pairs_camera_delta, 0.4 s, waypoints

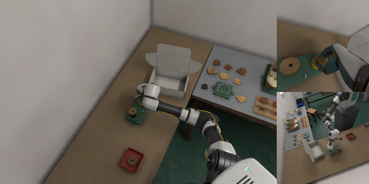R 23 35 1401, 3 58 81, -39 -74 55, 24, tips 16 27 124, 25 66 126, 6 66 125, -10 41 58, -21 40 53. Base. Camera 2051, -4 -58 -82

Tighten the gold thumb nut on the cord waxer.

position x=-1 y=+1 z=+0 rotation rx=+2.2 ry=+32.0 rz=+43.6 grip=-15 thumb thumb_x=+0 thumb_y=+12 thumb_z=-3 index index_x=-2 index_y=-9 index_z=-2 middle middle_x=+0 middle_y=-7 middle_z=-3 ring ring_x=+0 ring_y=+1 ring_z=-2 little little_x=+0 little_y=+1 little_z=-1 | base forward=+0 left=+0 turn_left=+0.0
